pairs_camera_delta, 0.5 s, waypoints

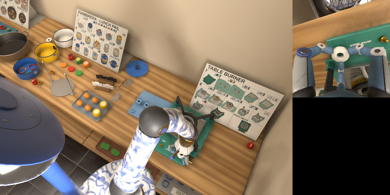R 180 292 1210, -1 58 81, -24 -79 56, 39, tips 0 -29 133, 24 12 132, -23 12 132. Base. Camera 2079, 1 -58 -81

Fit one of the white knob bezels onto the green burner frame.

position x=+0 y=+2 z=+3 rotation rx=+0.0 ry=+0.3 rz=-0.1 grip=-2 thumb thumb_x=+0 thumb_y=+0 thumb_z=-1 index index_x=-1 index_y=+0 index_z=+0 middle middle_x=+1 middle_y=-1 middle_z=-1 | base forward=+0 left=+0 turn_left=+0.0
